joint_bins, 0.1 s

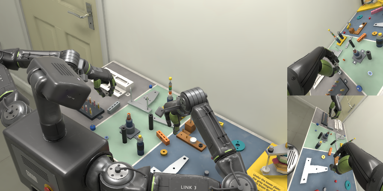R joints 86 60 -62 122 101 -75 2, 386 -149 1006, 0 -1 -100, 46 89 -1, 15, tips 15 25 125, 15 68 126, 6 43 74, -10 40 66, -21 39 60. L joints 117 71 -106 131 79 -57 38, 419 205 967, 6 -4 -100, -88 46 -7, 10, tips 15 -34 124, 24 -58 125, 6 -60 125, -10 -43 56, -22 -42 51. Torso joints 336. Base. Camera -405 -712 1926, 59 51 -62, 63 -77 -3

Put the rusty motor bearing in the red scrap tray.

131 113 122 125 119 130 139 42 128 128 128 128 128 128 128 128 128 128 128 128 128 128 128 130 142 129 124 138 126 107 0 128 128 128 128 128 128 128 128 128 128 128 128 128 128 128 130 128 128 128
